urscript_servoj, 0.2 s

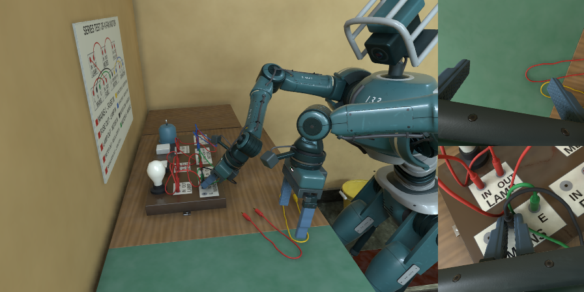R joints 106 0 -126 79 66 -69 113, 609 -37 55, 65 -28 -70, -40 -92 -1, 11. L joints -25 121 27 108 -69 71 -149, 444 358 174, 18 0 -98, 0 -100 0, 110. Torso joints 320. Base. Camera 641 956 595, -8 -92 -38, -99 10 -5
servoj([1.8441, 0.0025, -2.2037, 1.3816, 1.1502, -1.2006, 1.9784]) # right
rq_move(229) # right
servoj([-0.4327, 2.1181, 0.4673, 1.8806, -1.1978, 1.2384, -2.6083]) # left
rq_move(0) # left
set_torso([0.320])
set_base([0.000, 0.000, 0.0000])

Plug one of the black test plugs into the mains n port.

servoj([1.8454, -0.0003, -2.1994, 1.3759, 1.1644, -1.2078, 1.9613]) # right
rq_move(194) # right
servoj([-0.4353, 2.1189, 0.4670, 1.8799, -1.1982, 1.2363, -2.6084]) # left
set_base([0.000, 0.000, -0.0001])
